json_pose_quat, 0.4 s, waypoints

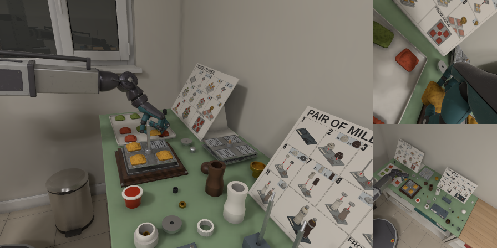R 721 259 47, -4 -24 -97, 98 16 -8, 19, tips 17 20 107, 17 76 105, 7 32 73, -8 29 67, -17 31 59. Base. Camera 791 -561 452, 6 92 -40, 100 -5 4
{"arm": {"position": [0.721, 0.259, 0.047], "rotation": [0.064, 0.641, 0.758, -0.104], "gripper": 0.019, "thumb": [0.017, 0.020, 0.107], "index": [0.017, 0.076, 0.105], "middle": [0.007, 0.032, 0.073], "ring": [-0.008, 0.029, 0.067], "little": [-0.017, 0.031, 0.059]}, "base": [0.000, 0.000, 0.000]}

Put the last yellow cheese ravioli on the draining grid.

{"arm": {"position": [0.725, 0.250, 0.063], "rotation": [0.041, 0.810, 0.578, -0.088], "gripper": 0.005, "thumb": [0.018, 0.031, 0.102], "index": [0.018, 0.065, 0.102], "middle": [0.007, 0.032, 0.070], "ring": [-0.008, 0.029, 0.063], "little": [-0.017, 0.031, 0.057]}}
